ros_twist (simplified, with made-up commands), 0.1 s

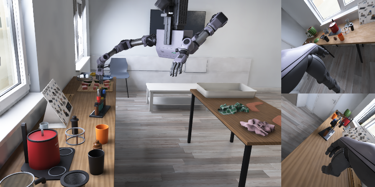R 390 -554 160, 1 0 -100, 76 65 1, 37, tips 15 21 124, 23 73 126, 5 73 125, -11 40 66, -27 37 59. L 517 347 406, 0 0 -100, -100 0 0, 96, tips 15 12 123, 26 -105 124, 5 -106 125, -16 -106 122, -40 -102 103. Base. Camera 1999 1196 743, -76 -59 -28, -62 78 3

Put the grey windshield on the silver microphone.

right_twist: {linear: {x: -0.162, y: -0.151, z: -0.090}, angular: {x: -0.07, y: -0.03, z: 0.06}}
right_gripper: {position: 0.037}
right_thumb: {thumb_x: 0.000, thumb_y: 0.000, thumb_z: 0.000}
right_index: {index_x: 0.000, index_y: 0.000, index_z: 0.000}
right_middle: {middle_x: 0.000, middle_y: 0.000, middle_z: 0.000}
right_ring: {ring_x: 0.000, ring_y: 0.000, ring_z: 0.000}
right_little: {little_x: 0.000, little_y: 0.000, little_z: 0.000}
left_twist: {linear: {x: 0.000, y: 0.000, z: 0.000}, angular: {x: 0.00, y: 0.00, z: 0.00}}
left_gripper: {position: 0.096}
left_thumb: {thumb_x: 0.000, thumb_y: 0.000, thumb_z: 0.000}
left_index: {index_x: 0.000, index_y: 0.000, index_z: 0.000}
left_middle: {middle_x: 0.000, middle_y: 0.000, middle_z: 0.000}
left_ring: {ring_x: 0.000, ring_y: 0.000, ring_z: 0.000}
left_little: {little_x: 0.000, little_y: 0.000, little_z: 0.000}
cmd_vel: {linear: {x: 0.000, y: 0.000}, angular: {z: 0.00}}
